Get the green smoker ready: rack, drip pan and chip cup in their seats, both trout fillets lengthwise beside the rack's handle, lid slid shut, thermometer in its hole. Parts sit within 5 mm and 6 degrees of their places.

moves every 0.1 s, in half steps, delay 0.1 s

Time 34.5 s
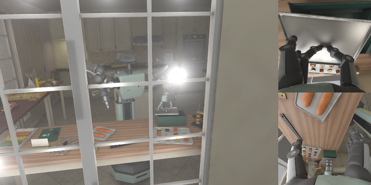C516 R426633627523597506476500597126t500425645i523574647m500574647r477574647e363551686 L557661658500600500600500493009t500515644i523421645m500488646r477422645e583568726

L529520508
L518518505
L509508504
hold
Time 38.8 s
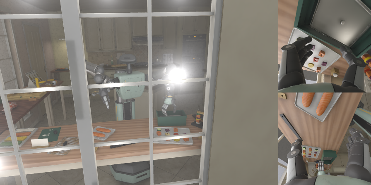C516 R426633626523597506476500597126t500425645i523574647m500574647r477574647e363551686 L559662639499600500589501546075t500553645i523460647m500460647r477459647e573573712

L488500458499474498500t500490500i500512500m500512500r500512500
L495500477498484501500t500490500i500512500m500512500r500512500
L497500492t500490500i500511500m500511500r500512500
Lt500489500i500505500m500505500r500506500
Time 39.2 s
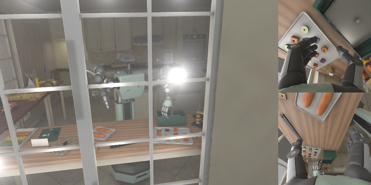C516 R426633627523597506476500597126t500425645i523574647m500574647r477574647e363551686 L556662629500600500577500563051t500542645i523474647m500474647r477472647e563576703

Lt500488500i500504500m500504500r500505500
Lt500488500
L502498503t500487500
Lt500496498i500503499m500503499r500503499
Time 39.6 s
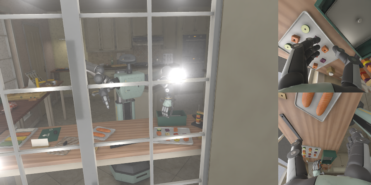C516 R426633627523597506476500597126t500425645i523574647m500574647r477574647e363551686 L556662629500600500577500564032t500530645i523480647m500480647r477480647e563576703

Lt500499500i500501500m500501500r500501500 B500499499
Lt500497500 B502495493
Lt500495499i500501500m500501500r500502500 B504489483
Lt500499500i500499500m500499500r500499500 B507482472
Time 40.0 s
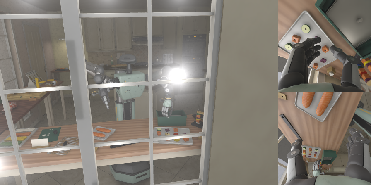C516 R425632627523597506477500597126t500425645i523574647m500574647r477574647e361551686 L555662628499600500578501563026t500525645i523482646m500482647r477481647e562576702

Lt500498500r500499500 B509475462
Li500499500m500499500r500499500 B511469453
B513464445
Lt500499500 B514461438
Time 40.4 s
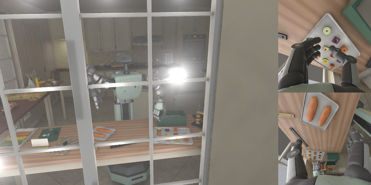C516 R403633623524597503488500599126t500425645i523574647m500574647r477574647e346551690 L532662610499600500584501554023t500522645i523481646m500481647r477481647e547576683

B515456431
B515454428
B516450424
B516450423
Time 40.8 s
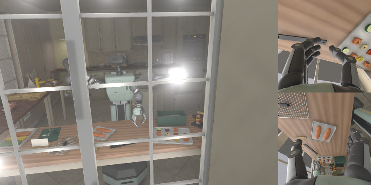C516 R361633625524597498509500600126t500425645i523574647m500574647r477574647e320551702 L485662585499600500594500535023t500521645i523481646m500481647r477481647e515576653

B516450422
B516451424
B516452425
B515455430
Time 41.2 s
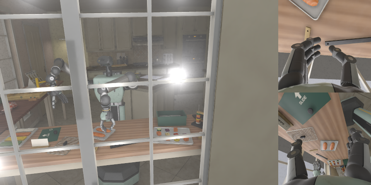C516 R314633636523597493532500595126t500425645i523574647m500574647r477574647e293551721 L425662569500600500599500512022t500521645i523481646m500481647r477481647e471576628

B514460437
B513464444
B511469452
B509475460
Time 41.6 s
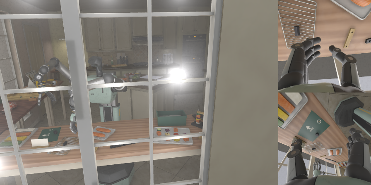C516 R278633655521597488550500586126t500425645i523574647m500574647r477574647e275551742 L373662566500600500600500492022t500521645i523481646m500481647r477481647e431576615

B507481469
B505488480
B502494490
hold
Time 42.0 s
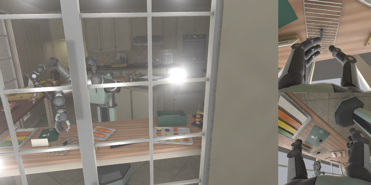C516 R262633667520597486559500581126t500425645i523574647m500574647r477574647e267551753 L348662569500600500598500482022t500521645i523481646m500481647r477481647e410576612

hold
hold
hold
hold
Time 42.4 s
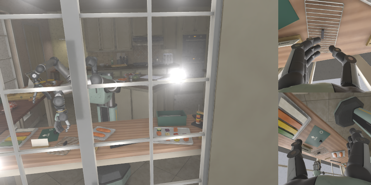C516 R263632667519597486559500581126t500425645i523574647m500574647r477574647e267551754 L348662569500600500598500482022t500521645i523481646m500481647r477481647e409576612

hold
hold
hold
L502514503
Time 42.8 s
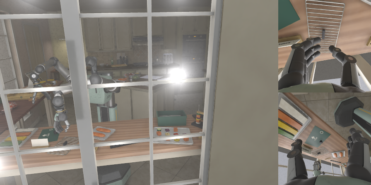C516 R262633667520597486559500581126t500425645i523574647m500574647r477574647e267551754 L347662569500600500598500482022t500521645i523481646m500481647r477481647e409576612

L499532506
L497550507
L496560505
L497570507
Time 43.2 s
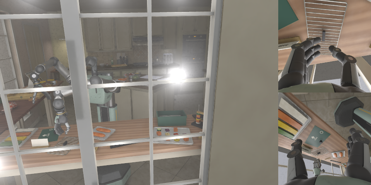C516 R262633667520597486559500581126t500425645i523574647m500574647r477574647e267551754 L347669570500600500598500482022t500521645i523481646m500481647r477481647e409580611

L497568507
L499560506
L502550503
L504538502
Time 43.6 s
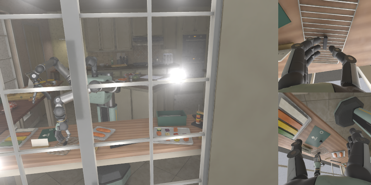C516 R262633667520597486559500581126t500425645i523574647m500574647r477574647e267551754 L346684571500600500598500482022t500521645i523481646m500481647r477481647e408588608

L503526501
L503512501
hold
hold
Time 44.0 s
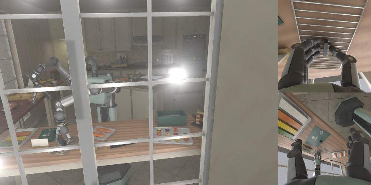C516 R262633667520597486559500581126t500425645i523574647m500574647r477574647e267551754 L346690571500600500598500482022t500521645i523481646m500481647r477481647e407592607

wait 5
Lt500497500i500503500m500503500r500504500
Lt500495500i500505500m500505500r500505500
Lr500505500
Lt500495500i500505500m500505500r500506500
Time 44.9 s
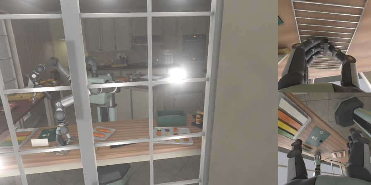C516 R262633667520597486559500581126t500425645i523574647m500574647r477574647e267551754 L346690571500600500598500482019t500519645i523483646m500483647r477483647e407592607

Lt500495500i500505500m500505500r500506500
Lt500495500i500505500m500505500
Lt500498499i500501499m500501499r500502499
Lt500492496i500503498m500503498r500504497
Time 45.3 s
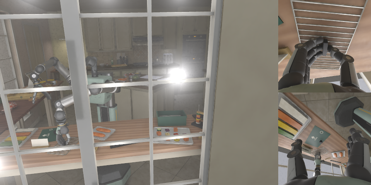C516 R262633667520597486559500581126t500425645i523574647m500574647r477574647e267551754 L346690571500600500598500482009t500515645i523488647m500488647r477489647e407592607

Lt500487493i500505497m500506497r500507496
Lt500485493i500507497m500507497r500508497
hold
hold
L504482502
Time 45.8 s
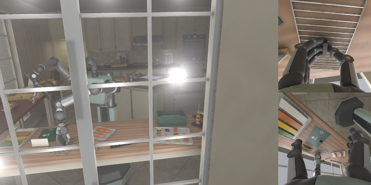C516 R262633667520597486559500581126t500425645i523574647m500574647r477574647e267551754 L346690571500600500598500482007t500513644i523488646m500489646r477489646e407592607

L503464501r500508497
L503446501e495466510
L504430502
L509416506
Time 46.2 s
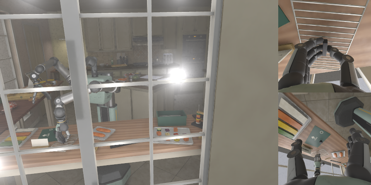C516 R262633667520597486559500581126t500425645i523574647m500574647r477574647e267551754 L346682571500600500598500482007t500513644i523488646m500488646r477489646e408588608

L515414509500496500500
L520434509500482500500
L521460511500464500500e515476505
L521476511500456500500e515478505
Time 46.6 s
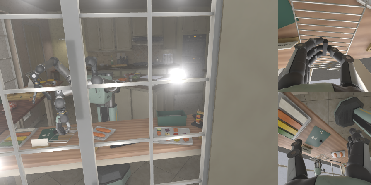C516 R262633667520597486559500581126t500425645i523574647m500574647r477574647e267551754 L349666572499600500600501492007t500513644i523488646m500488646r477489646e412579610

L524480511500456500500e517484501
L525482513502456499500e518484503
L526482515500456500500e520484502
L526486515500460500500e523492500
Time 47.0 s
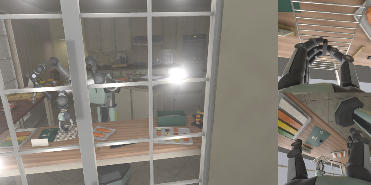C516 R262633667520597486559500581126t500425645i523574647m500574647r477574647e267551754 L353662574500600500597500525007t500513644i523488646m500488646r477489646e417574611

L524490511500464500500e519492500
L519492507500474500500e511490503
L511494507500482500500e507492503
L506496506e501496502
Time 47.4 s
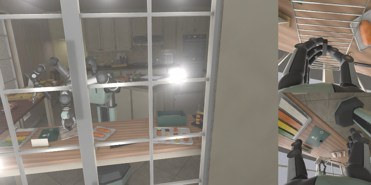C516 R262633667520597486559500581126t500425645i523574647m500574647r477574647e267551754 L357661576500600500588500548007t500513644i523488646m500488646r477489646e422571611

L504496502500498500500
hold
hold
hold
B499502505
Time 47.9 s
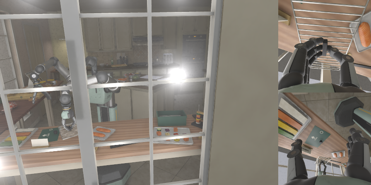C516 R262633667520597486559500581126t500425645i523574647m500574647r477574647e267551754 L358661576500600500587500550007t500513644i523488646m500488646r477489646e423570611

B497506513
B495510523
B493514532
B491517541
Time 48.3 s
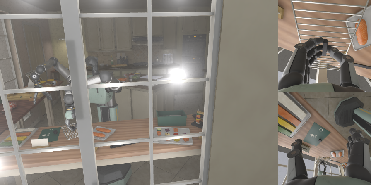C516 R268633661521597487555500584126t500425645i523574647m500574647r477574647e268551750 L368661576500600500584500554007t500513644i523488646m500488646r477489646e430570613

B489520548
B487523555
B486527563
B484529568
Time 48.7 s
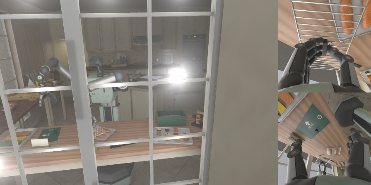C516 R291633645522597490541500591126t500425645i523574647m500574647r477574647e276551734 L402661576500600500575500567007t500513644i523488646m500488646r477489646e456570621

B483530573
B482531576
B481532579
B481533579
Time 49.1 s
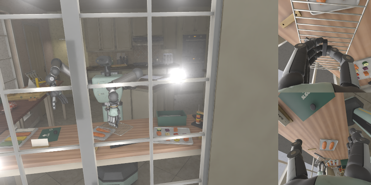C516 R327633627524597496519500598126t500425645i523574647m500574647r477574647e292551711 L452661585500600500558500582007t500513644i523488646m500488646r477489646e492570641

B481533580
B481533580
R502498503 B482531577
B483530572
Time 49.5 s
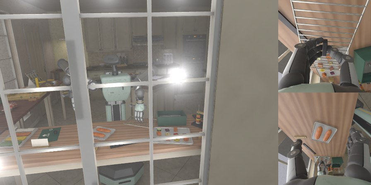C516 R369633619524597502495500600126t500425645i523574647m500574647r477574647e315551691 L500661608500600500536500593007t500513644i523488646m500488646r477489646e526570672

B484529569
B486526563
B487523557
B488521551
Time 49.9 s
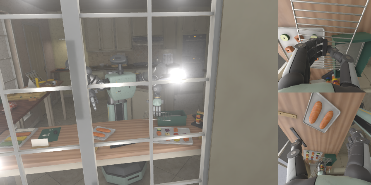C516 R406633620523597506475500597126t500425645i523574647m500574647r477574647e338551679 L536661636500600500516500599007t500513644i523488646m500488646r477489646e548570705

B491518542
B493515535
B494511526
B496507516
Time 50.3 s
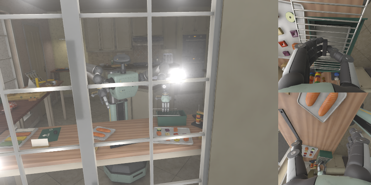C516 R427633624522597509463500593126t500425645i523574647m500574647r477574647e354551674 L554661656500600500504500600007t500513644i523488646m500488646r477489646e559570728

B499503507
hold
hold
hold
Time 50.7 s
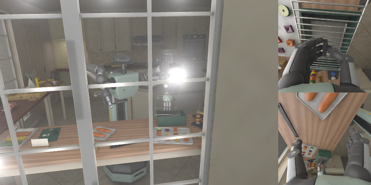C516 R430633624522597510461500592126t500425645i523574647m500574647r477574647e358551673 L557661659500600500502500600007t500513644i523488646m500488646r477489646e561571733

hold
hold
L511504514495498508500
L520512521492498514500t500487495r500509496
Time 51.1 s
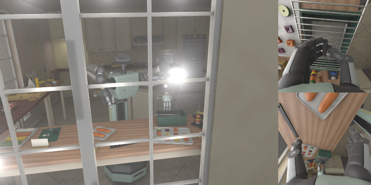C516 R430633624522597510461500592126t500425645i523574647m500574647r477574647e358551673 L557661659499600499502501600007t500513644i523488646m500488646r477489646e561570733

L532518520493498516500
L537522514495498515500
L537526510499498513500
L534528505499500510500
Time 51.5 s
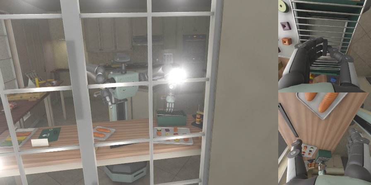C516 R430633624522597510461500592126t500425645i523574647m500574647r477574647e358551673 L564665663488599495500505600007t500513644i523488646m500489646r477489646e569575740

L523532502
L511536503499500498500
L500532504500500488500
L495524503500500481500
